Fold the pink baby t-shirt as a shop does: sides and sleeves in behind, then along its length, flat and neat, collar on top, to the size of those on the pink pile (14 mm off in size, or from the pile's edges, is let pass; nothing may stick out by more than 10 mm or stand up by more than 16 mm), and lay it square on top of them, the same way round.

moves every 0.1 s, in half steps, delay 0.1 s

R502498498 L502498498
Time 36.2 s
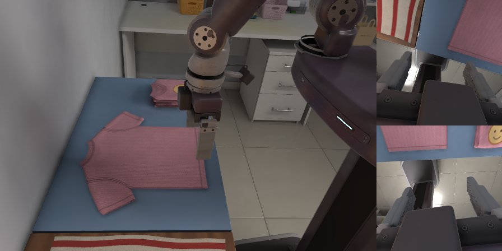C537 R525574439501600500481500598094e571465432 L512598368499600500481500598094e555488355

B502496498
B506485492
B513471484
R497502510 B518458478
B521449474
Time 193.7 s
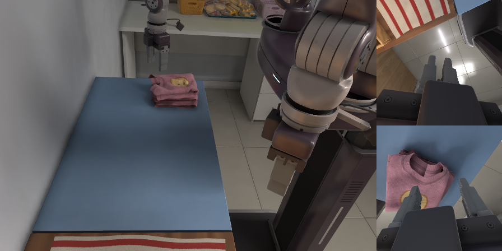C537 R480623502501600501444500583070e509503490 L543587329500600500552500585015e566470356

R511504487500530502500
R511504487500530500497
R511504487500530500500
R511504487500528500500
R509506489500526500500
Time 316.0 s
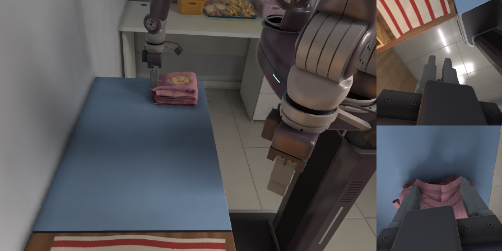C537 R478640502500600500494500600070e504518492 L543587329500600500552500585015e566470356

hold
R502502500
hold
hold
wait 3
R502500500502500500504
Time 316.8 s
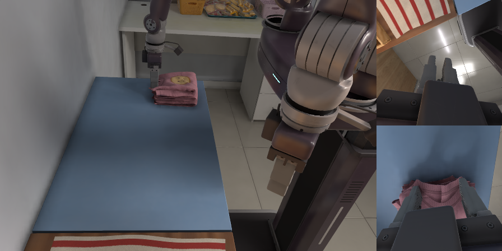C537 R478640502500600500494500600068e504518492 L543587329500600500552500585015e566470356

R502500498
R502502496
hold
R502500498500500502504
R502500496
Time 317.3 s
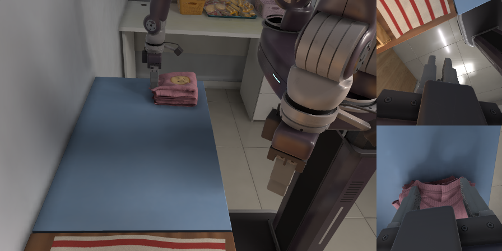C537 R478640501500600501494499600076e504518491 L543587329500600500552500585015e566470356

hold
R502502496
R502502496500500500504
R502500496
R502500496
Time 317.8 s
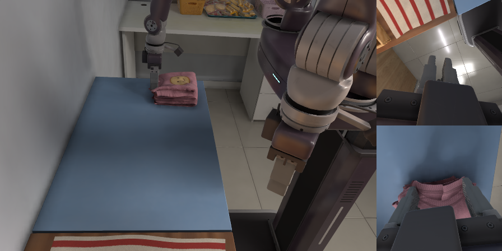C537 R478640501500600501494499600079e503518491 L543587329500600500552500585015e566470356

hold
R502502496500500500504
hold
R502500496
R504500496
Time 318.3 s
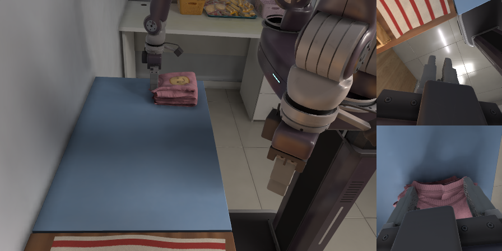C537 R478640500500600501494499600083e503518491 L543587329500600500552500585015e566470356

R504502496
hold
hold
R502492498
R502486498
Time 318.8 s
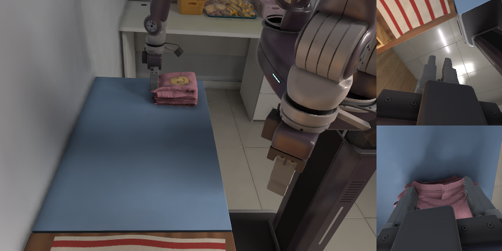C537 R478640500500600501494499600083e503518490 L543587329500600500552500585015e566470356

R502480498
R502476500
R502472500
R504472498
R508468497
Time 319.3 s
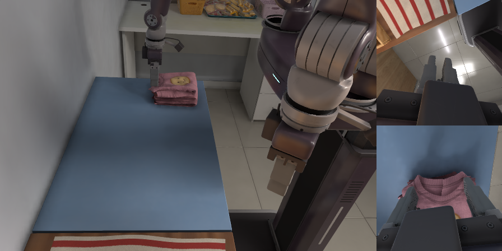C537 R478634500499600501494499600084e505512490 L543587329500600500552500585015e566469356

R512468495
R514468495
R516468495500500500503
R518468495
R520470496
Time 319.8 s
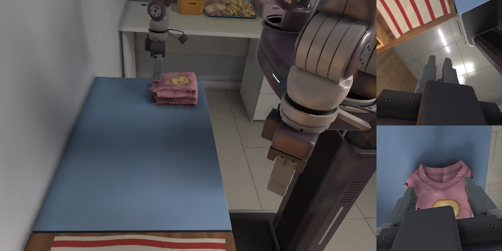C537 R482626498499600502494498600087e508504489 L543587329500600500552500585015e566470356

R522472496
R524472496498500498500
R526472496
R528472496498500500503
R530474496
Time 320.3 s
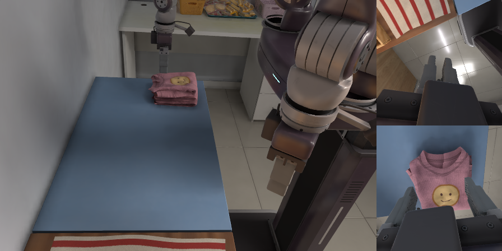C537 R488619497500600501494499600090e513497488 L543587329500600500552500585015e566470356

R532476498
R530478498
R530480498500500498503
R530482498
R530484498
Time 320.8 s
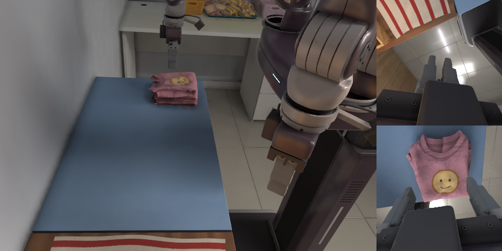C537 R495613497500600500494500600093e518490488 L543587329500600500552500585015e566470356

R530486498
R528488498498500500500
R522490500
R520492500
hold
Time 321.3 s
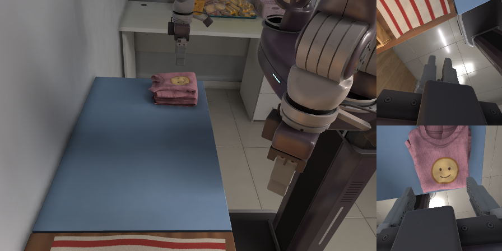C537 R502611496500600500494500600093e521487488 L543587329500600500552500585015e566470356

R506498500
hold
R502498500
hold
R498500496502500500500
R496502494
R495504492504500500500
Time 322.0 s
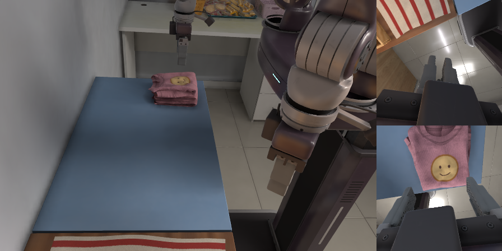C537 R502611496500600500494500600093e521487488 L543587329500600500552500585015e566470356

R493506489504500498500
R491506489504500498500
R491506489506500500500
R491506487506500500500
R491508487506500498500
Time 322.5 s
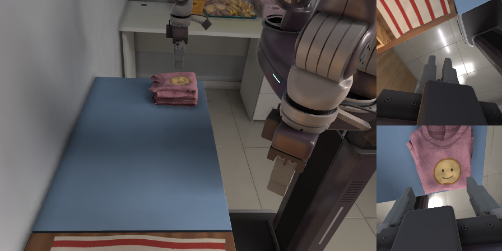C537 R499613494501600505494495600093e519489484 L543587329500600500552500585015e566470356

R491510487506500498500
R489510489506500498500
R489510489508500499500
R489512489508498499500
R489512489508498501500
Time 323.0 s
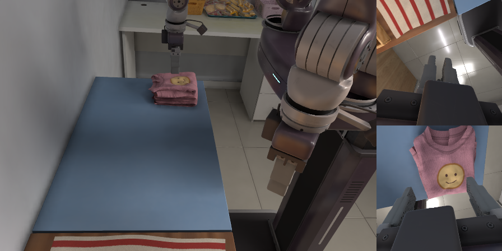C537 R496616491503599512494489599093e516493478 L543587329500600500552500585015e566470356

R489512489506500500500
R489512489506500498500
R491512491508500499500
R489512491508498501500
R491514491508498501500
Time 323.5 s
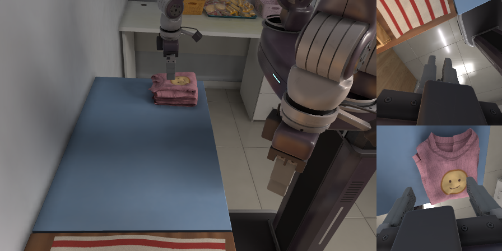C537 R493619488504598519493482598093e513497474 L543587329500600500552500585015e566470356

R490514493508498503500
R490514495508498505500
R490514495506498504500
R490514493506498502500
R492514495508498503500
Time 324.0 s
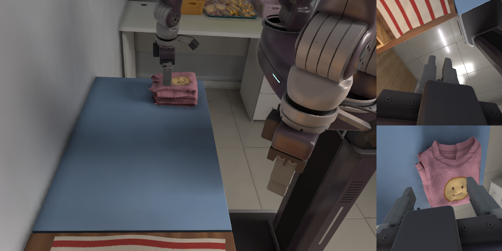C537 R490623486501597525492475597093e512502470 L543587329500600500552500585015e566470356

R492512495508496505500
R492512497506498504500
R492512497506498502500
R494512498506498502500
R496510498504498502500
